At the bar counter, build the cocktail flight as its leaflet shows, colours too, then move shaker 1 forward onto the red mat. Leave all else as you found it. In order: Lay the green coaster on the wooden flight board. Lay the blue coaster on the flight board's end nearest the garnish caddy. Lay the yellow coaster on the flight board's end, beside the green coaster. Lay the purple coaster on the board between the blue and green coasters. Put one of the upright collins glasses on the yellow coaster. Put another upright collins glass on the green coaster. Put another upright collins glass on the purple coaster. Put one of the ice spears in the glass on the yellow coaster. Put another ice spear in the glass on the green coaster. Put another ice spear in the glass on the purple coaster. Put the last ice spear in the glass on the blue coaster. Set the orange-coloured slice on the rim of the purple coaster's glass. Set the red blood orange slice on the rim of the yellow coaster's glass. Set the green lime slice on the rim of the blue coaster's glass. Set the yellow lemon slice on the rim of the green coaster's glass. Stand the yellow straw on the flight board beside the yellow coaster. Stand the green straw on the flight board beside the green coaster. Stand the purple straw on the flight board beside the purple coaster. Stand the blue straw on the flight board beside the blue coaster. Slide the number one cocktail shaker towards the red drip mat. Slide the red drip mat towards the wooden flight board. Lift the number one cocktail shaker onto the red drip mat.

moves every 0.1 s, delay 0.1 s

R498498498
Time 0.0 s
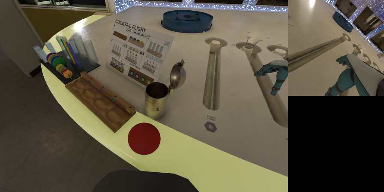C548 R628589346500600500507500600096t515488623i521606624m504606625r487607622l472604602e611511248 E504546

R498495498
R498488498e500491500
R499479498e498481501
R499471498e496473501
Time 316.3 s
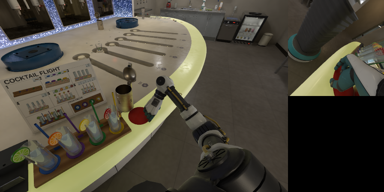C542 R509644362480597510451500413007t516531622i517562623m506544571r490540563l479539558e561609311 E465541

R509488495t498475504i497526504m500500502r500500502l500500502
R507486494t498469505i497531505m500500502r500500502
Rm500500502l500500502
R500496498m500500503r500500502l500500501
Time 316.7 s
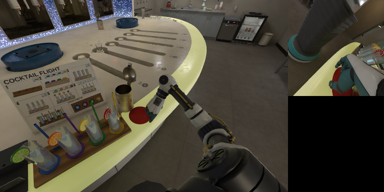C542 R511641361480597511451500413035t515513625i515582626m506544572r490540564l479539559e566606311 E465541

hold
hold
R500497497497503500500
R500495494493505501500
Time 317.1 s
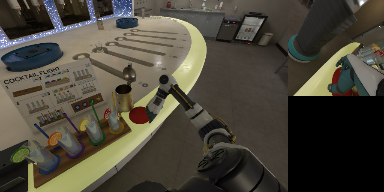C542 R512641361480597510451499413041t515508624i515585625m506544575r490540566l478539559e566606311 E465541

R500493492489508501500
R500492491487511501500
R500491491485513502500
R500492492484513502500
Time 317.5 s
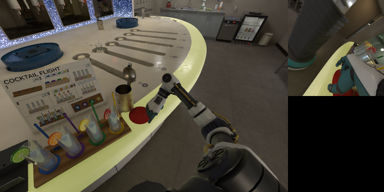C542 R512639358480598498441486421041t515508625i515585625m506544575r490540566l478539559e569604311 E465541

R500493494484512502500
R499493496484512502500
R498493498484513502500
R498493499484513502500
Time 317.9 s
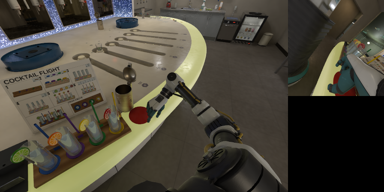C542 R511636355475595481429468437041t515508625i515585625m506544575r490540566l478539559e571601311 E465541

R497494501484513502500
R497494503484513502500
R497494505484513502500
R496495507484512502500
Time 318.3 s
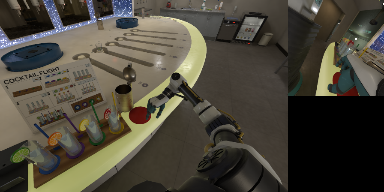C542 R510634356467588466421455459041t515508625i515585625m506544575r490540566l478539559e572600312 E465541

R496496508485512502500
R495496509485513502500
R496496511484513501500
R495495511484513501500
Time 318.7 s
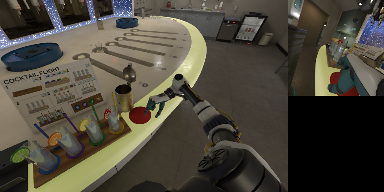C542 R508632359458578454417446484041t515508625i515585625m506544575r490540566l478539559e570600313 E465541

R494495512484513502500
R494496513485513502500
R494497514485512502500
R494496515484513502500
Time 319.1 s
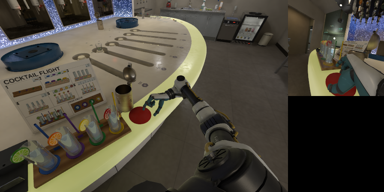C542 R506631364448566446418444510041t515508625i515585625m506544575r490540566l478539559e568601314 E465541

R494496515484513502500
R494496515484513502500
R493496515485512501500
R493496515485512501500
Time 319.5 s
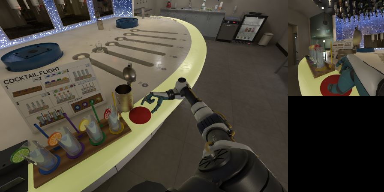C542 R504629371436552443424447536041t515508625i515585625m506544575r490540566l478539559e565601315 E465541

R493496515485513502500
R493496515484513502500
R493496515484513502500
R492496515484513502500
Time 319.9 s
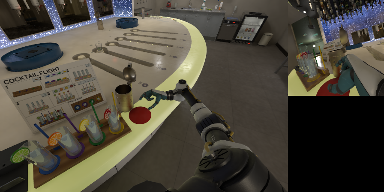C542 R500628377426538445433455559041t515508625i515585625m506544575r490540566l478539559e564602315 E465541

R492496514485513501500
R492495514485513501500
R493494513484513502500
R492494513484513502500
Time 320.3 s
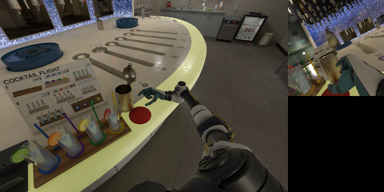C542 R497626384416525452446469578041t515508625i515585625m506544575r490540566l478539559e565603313 E465541

R492494512484513502500
R492494511485513502500
R493493510485513502500
R493493509486512501500
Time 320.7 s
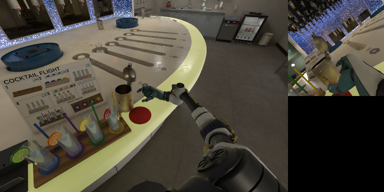C542 R494624390408513463461486591041t515508625i515585625m506544575r490540566l478539559e568605310 E465541

R494494507488510501500
R495496504492507501500
R497497502496504501500
R498498500498502500500
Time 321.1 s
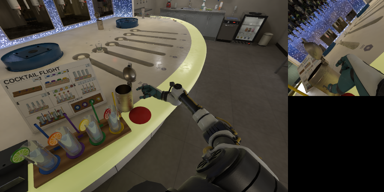C542 R492622393404507473473499596041t515508625i515585625m506544575r490540566l478539559e570605308 E465541

hold
hold
hold
Rt500499500i500503499
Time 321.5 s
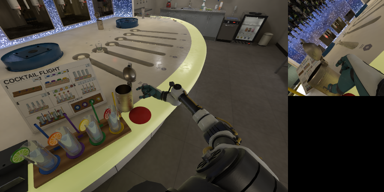C542 R492622393404507474473500596041t515508625i515585625m506544575r490540566l478539559e571606308 E465541

Rt500488500i501514497m499504511r499500506l501500502
Rt500473495i503526492m498525533r498509529l501498514
Rt500464486i505534486m498564537r495543547l497520540
Rt498470484i505530485m499577519r497575535l492562538
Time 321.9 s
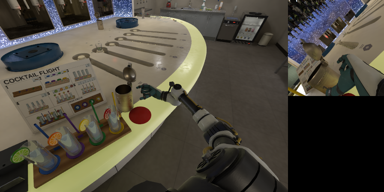C542 R492622393404507474473500596078t515488622i517606620m505558601r489543587l480537570e571606308 E465541

Rt497483487m500555500r500573509l488583507
Rt501493493r502543493l493559486
Rt502497497m500510496r501517493l499524484
Rr500510495l501507492
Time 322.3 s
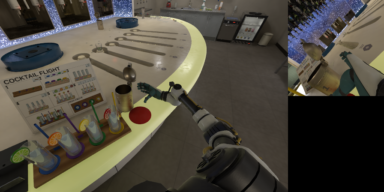C542 R492622393404507474473500596096t514464607i521630607m504626610r488623609l468619590e571606308 E465541

R494498497t500508507i500488510m500491508r500499503l503498502
R484499495t500511509i500495504m500497502r500497504l502498502
R472500492t500512508i500493504m500496502r500494505l502496504
R464500489t500501501i500495503m500495504r500494504
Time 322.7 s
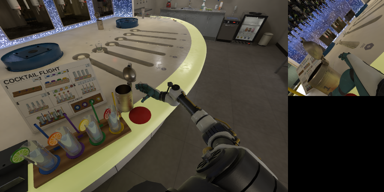C542 R488622392404507473473500596096t515472614i521623613m504624613r488624610l471620589e569607307 E465541

R463501489t500498499i500496503m500496504l500498502
R467501490t500498499i500497503m500496504r500497502l500499502
R472500492t500501500i500499501l500498502
R476499492t500503502m500499500
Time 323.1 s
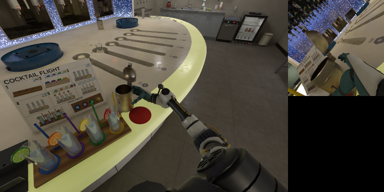C542 R475624389404507473473500596096t515473614i521618617m504620618r488619614l471617592e562613305 E465541

R482499494t500513505i500492503m500495501l500499501
Rt500501501i500500501m500499500
Rt500504502i500498501m500498501
Rt500495498i500504498m500502500
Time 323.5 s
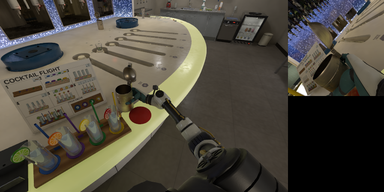C542 R469624387404507473473500596096t515479618i521616618m504617618r488619614l471616593e557617304 E465541

hold
Rt500499500i500495503m500495503r500494504l500495504
R499498498t500511506i500489507m500488507r500488507l500489508
Ri500489506m500488506r500488506l501489508
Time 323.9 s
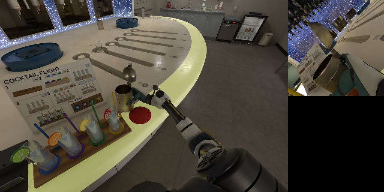C542 R469624387404507474474500596096t515478617i521614619m504614620r488616617l471613596e557617303 E465541

Ri500487504m500489503r500488504l501490507
Rt500507503i500499501m500489501r500490501l501492505
Rt500508502i500503499m500494500r500494500l500493504
Rt500504501i500489503m500498501r500499500
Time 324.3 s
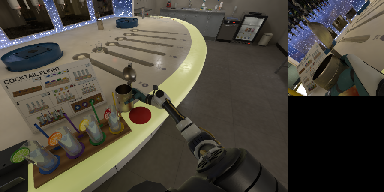C542 R469624387404507474474500596096t515487623i521608623m504602625r488602621l472600605e557617303 E465541

Rt501522503i499474505m500494501r500496501l500499500
Rt502540502i499469504m500491501r500493501l500498501
Rt502548501m500489500l500498501
Rr500495500
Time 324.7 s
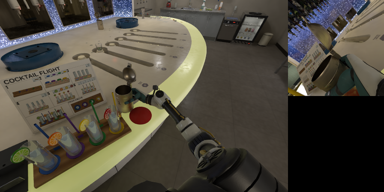C542 R469624387404507473473500596096t515488623i521599626m504599626r488598622l473596607e557617303 E465541

Rt501544500m500488500r500493501l500497501
Rt500542500r500492501
hold
Rl500499500
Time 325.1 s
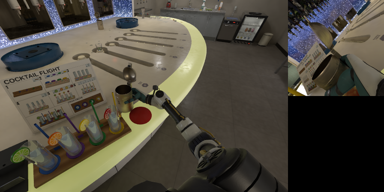C542 R469624387404507474473500596095t516490623i521600625m504600625r488599621l472596606e557617303 E465541

hold
R499497499
R499493499
R499490499t498542500
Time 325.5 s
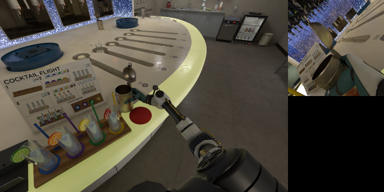C542 R469624387404507474474500596095t516490623i521600625m504600625r487599621l472597606e557617303 E465541

R499486499
R499485498
R499486497
R500488497
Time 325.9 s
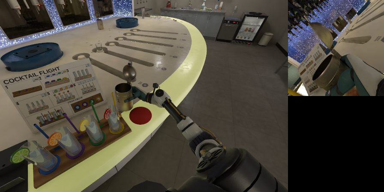C542 R469620387404507474474501596095t514490623i520600625m504600625r487599621l472597606e558616303 E465541

hold
R500495499501500500500
hold
hold
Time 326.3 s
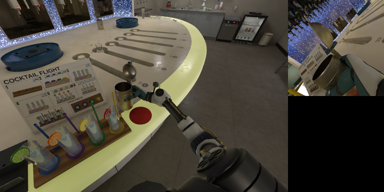C542 R469618387404507474474500596095t514490623i520600625m504600625r487599621l472597606e559616303 E465541

R507496494501498499500
R514496489501496499500
R521497485501495499500
R522498484500495500500t500541500i501476502m501486500r501491501l500497502
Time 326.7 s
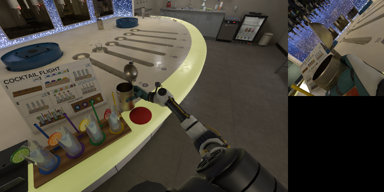C542 R473618385405508471470500596095t514490623i520600625m504600625r487599621l472597606e562614303 E465541

R522497484500495499500
R521497485501495499500
R521497485501494499500
R521498485501494500500l501495502
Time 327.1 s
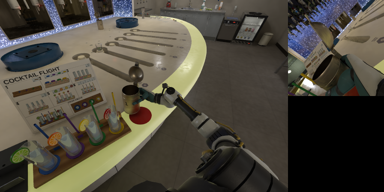C542 R481618379407508464464500593095t514491623i520600625m504600625r487599621l472597606e573608303 E465541

R521498484500494500500
R521498484500495499500
R519497486500495499500l501497501
R517497488501495499500
